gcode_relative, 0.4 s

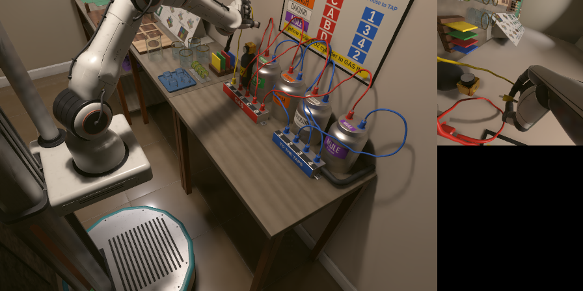R 873 344 326, 95 3 -32, -2 100 4, 3, tips 24 49 154, 26 82 156, 9 64 89, -14 60 80, -31 60 72. Base. Camera 69 -696 866, 36 59 -72, 87 -50 2

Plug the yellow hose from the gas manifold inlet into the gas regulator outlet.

G91 G1 X3.8 Y-1.3 Z-55.2 A1.0 B3.3 C-0.7 S0.4
